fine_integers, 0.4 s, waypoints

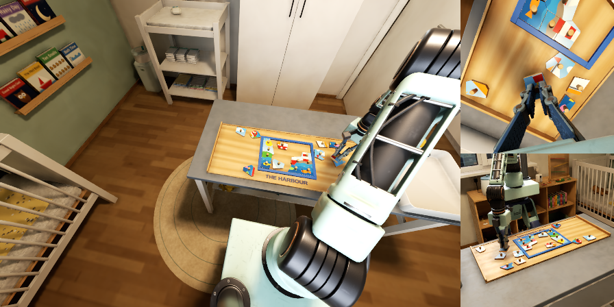R 515 -271 78, 0 0 -100, 69 72 0, 11. Base. Camera -11 149 727, 54 11 -83, 20 -98 0
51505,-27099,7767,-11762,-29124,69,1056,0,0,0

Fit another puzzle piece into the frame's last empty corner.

55367,-18096,7741,-4545,-31076,-74,0,-3,1,-2
